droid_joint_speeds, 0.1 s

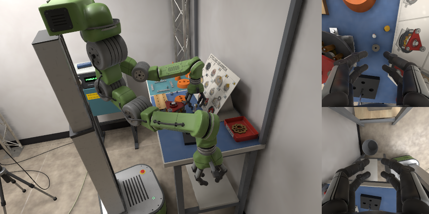R joints 64 -16 71 54 135 134 -99, 286 -576 131, 10 -2 -99, -97 24 -10, 25, tips 18 -20 146, 18 21 147, -18 21 147, -18 -20 147. L joints -31 24 25 53 134 128 -28, 527 -73 77, -2 1 -100, 97 -23 -2, 35, tips 19 25 147, 18 -26 147, -18 -25 147, -18 25 146. Torso joints 777. Base. Camera 9 -951 759, 27 79 -56, 92 -38 -11

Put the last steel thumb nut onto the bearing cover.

[-0.01, 0.01, -0.01, 0.00, 0.00, 0.00, 0.01, 0.80, 0.000, 0.000, 0.000, 0.000, 0.000, 0.000, 0.000, 0.000, 0.000, 0.000, 0.000, 0.000, 0.00, 0.04, -0.10, -0.03, 0.09, -0.14, 0.09, 0.72, 0.000, 0.000, 0.000, 0.000, 0.000, 0.000, 0.000, 0.000, 0.000, 0.000, 0.000, 0.000, 0.000, 0.000, 0.000, 0.00]
